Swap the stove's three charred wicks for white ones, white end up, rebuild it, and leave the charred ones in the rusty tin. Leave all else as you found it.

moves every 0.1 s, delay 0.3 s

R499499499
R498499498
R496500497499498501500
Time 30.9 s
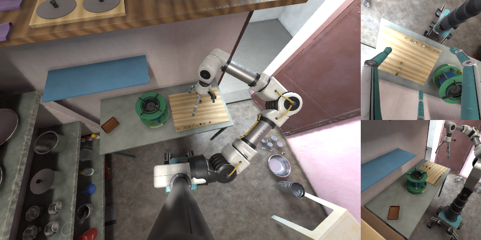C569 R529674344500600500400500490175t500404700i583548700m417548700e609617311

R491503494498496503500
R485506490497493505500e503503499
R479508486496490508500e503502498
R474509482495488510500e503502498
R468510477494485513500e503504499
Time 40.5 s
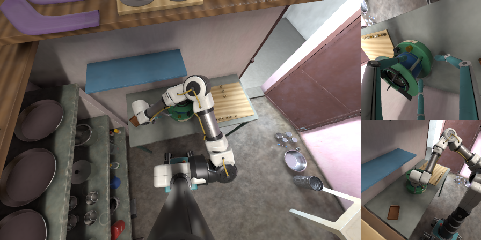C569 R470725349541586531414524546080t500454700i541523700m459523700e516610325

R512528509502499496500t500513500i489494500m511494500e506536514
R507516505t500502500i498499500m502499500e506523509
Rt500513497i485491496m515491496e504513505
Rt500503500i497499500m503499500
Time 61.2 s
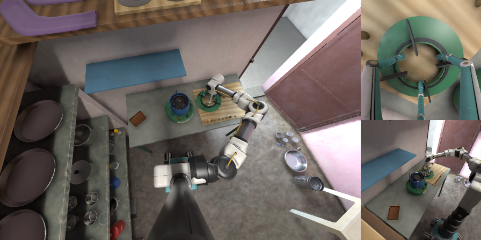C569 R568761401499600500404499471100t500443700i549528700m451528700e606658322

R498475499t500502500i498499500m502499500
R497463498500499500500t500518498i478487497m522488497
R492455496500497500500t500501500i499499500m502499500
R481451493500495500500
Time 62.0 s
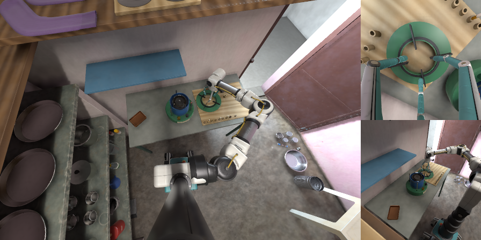C569 R562741399500600501406500467085t500450700i542524699m458524699e608649320

R449464482500491500500t500483500i515509500m485509500
R447466481500491500500t500483500i515509500m485509500e483484510
R445467480499491500500t500483500i515509500m485509500e479483512
R444470480499491500500t500484500i515509500m485509500e478485512
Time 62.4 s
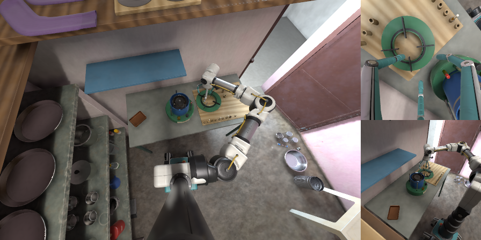C569 R546727393501600501410501456110t500438700i553531699m447531699e604642323

R444472479499491501500t500484500i515509500m485509500e477487512
R443475479500490501500t500483500i515509500m485508500e474488513
R442478479500490500500i510506500m490506500e471487513
R441481479500490500500e468489514
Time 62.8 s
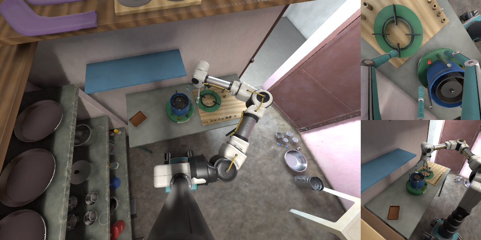C569 R527717386501600500416501446156t500415700i573542700m427543700e597637327

R443487479500491500500e467492514
R450497482500492500500e471497512
R461507486500494500500
R476517491500496501500
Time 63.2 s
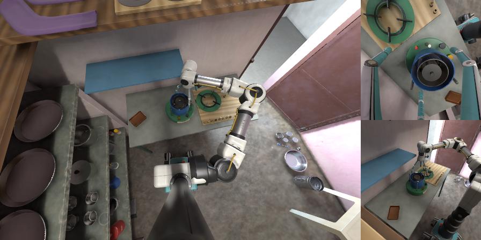C569 R507710379501600500423501436175t500404700i583548700m417548699e585632332

R488521495500497501500
R496516497
hold
R499501499500500500500
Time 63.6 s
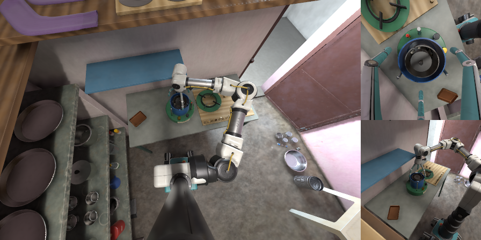C569 R497715375500600500427500432175t500404700i583548700m417548699e579634335

hold
hold
R500507499
R500514499
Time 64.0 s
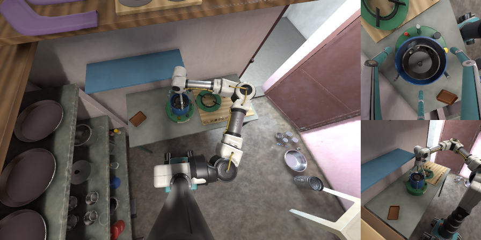C569 R497717375500600500428500431175t500404700i583548700m417548699e579635335

R500518498
R500515499t500503500i498498500m502498500
R500510499t500508500i493496500m507495500
R500506499t500511500i490494500m510494500
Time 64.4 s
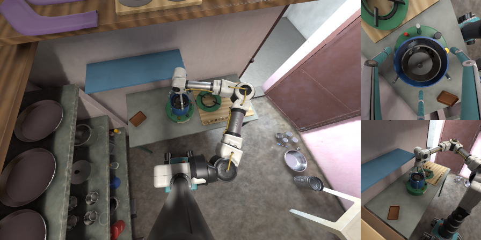C569 R497721375500600500428500431175t500404700i583548700m417548699e579637336

Rt500511500i491494500m510494500
Rt500500501i499499501m502499501
Rt500507503i487492505m514492505
R499497498t500517504i474485506m526485506
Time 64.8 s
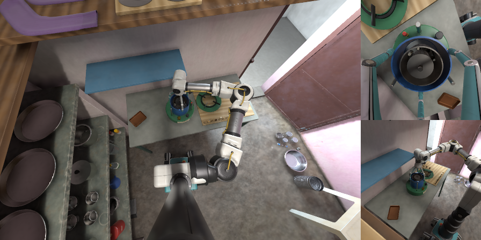C569 R497724375500600500428500431162t500413699i576544699m423544699e579639336

R499490498t500524503i467482505m533481505e500494499
R499480499m533482505e500489498
R499466499e501482496
R499455499t500520504i468481505m533481505e499479496
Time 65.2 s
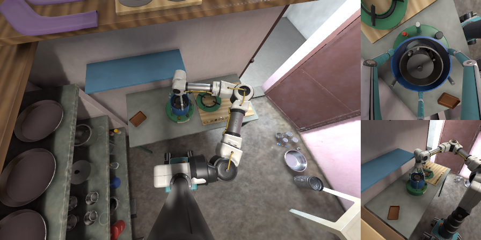C569 R497724375500600500427500431160t500415701i575544701m424543700e579638336

R499447499e500475494
R498444499
R498445498
R498450498
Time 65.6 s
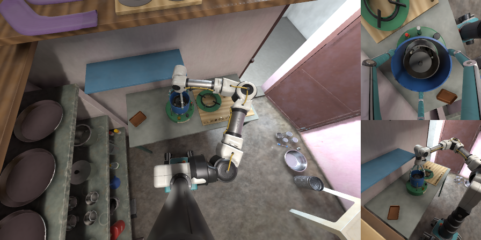C569 R497710375500600500427500431160t500415700i575544701m425544700e579631334

R499459498
R499469498
R499481499t500522503i468483504
R499490499
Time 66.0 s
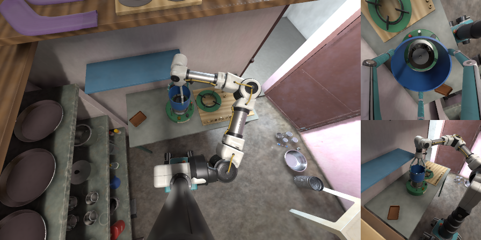C569 R497693375500600500428500431160t500415700i575543701m425544700e578624332

hold
hold
hold
R498498487e504496497
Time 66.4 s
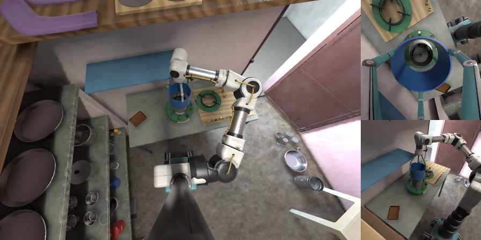C569 R497689375500600500428500431160t500415700i575544700m425544700e578622332

R495497474e507494495
R491496457e510492493
R487496445e507492494
R483496439e504490494
R479497437e499489496
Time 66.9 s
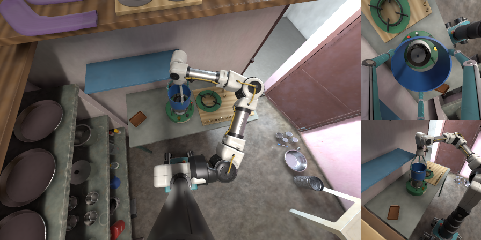C569 R496688368500600500427500431160t500415700i575544700m424544700e580620330

R475498437e492488498
R471499439e485487500
R465502443e475488503
R459504448t500521504m532482505e466490505
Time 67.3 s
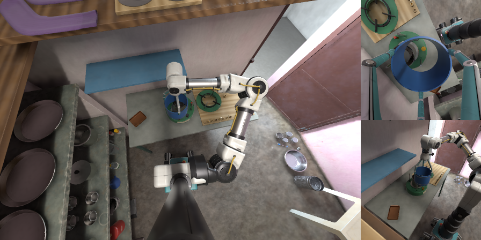C569 R490688347500600501427501431160t500415700i575544700m425544700e579616329

R452509458e456494508
R447515469e450499510
R444523485e446508512
R446532499e449515512
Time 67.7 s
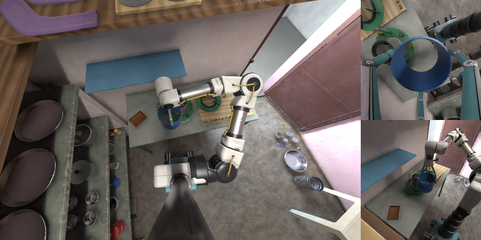C569 R477689328501600501427501431160t500415700i575544700m425544700e567611330

R455541510e458523512
R465549514i468484505m533482505e467529512
R479556511e479532512
R490560506e486533511
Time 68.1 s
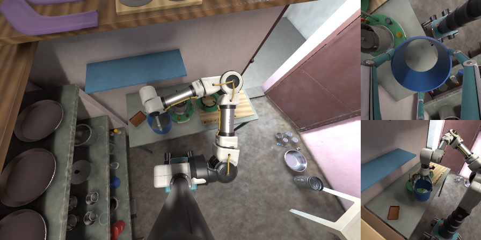C569 R459700326501600500428501431160t500415700i575544700m425544700e548615334

R497562502e492533510
R500560500e495533509
R500552499e494529507
R500541498
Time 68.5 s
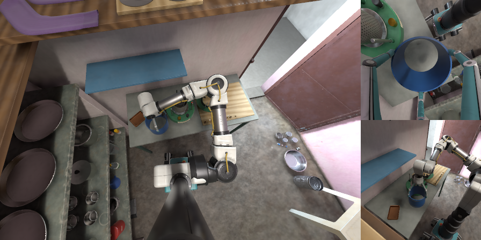C569 R453721329501600500427500431160t500416700i575544701m424544700e542626338

R499530498
R499521498
R499512499
hold
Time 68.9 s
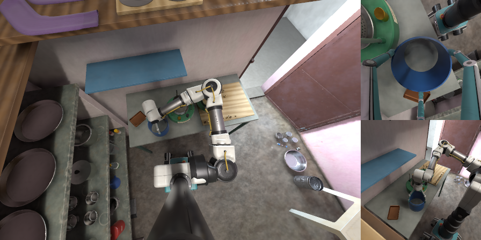C569 R454738329500600500428500431160t500416700i575544701m424544700e539635340

hold
hold
Rt500516503i476487504m525487504
Rt500505501i492496502m508496502
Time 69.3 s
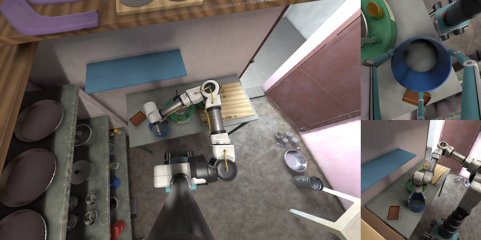C569 R453741329500600500428500431160t500415700i575544701m424544700e539638340

R499498499t500499500i501500500m499500500
R499496499t500499500i501501500m499500500
R499487499t500498500i501501500m499501500
R500475499t500498500i501501500m498501500
R507463499t500493500i504502500m495503500
R517456501t500492500i505502500e524473495
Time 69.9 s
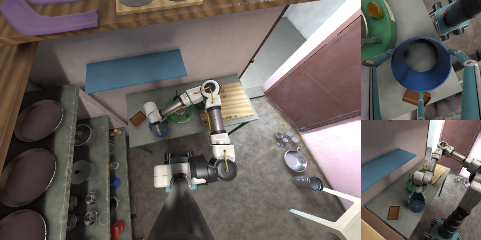C569 R453740329500600500428500431165t500413700i577546700m422545700e539637340

R531456507
R541460514t500503499i498498499m503498500
R547467523t500510500i492495500m508495500
R549473530t500511500i491494500m510494500
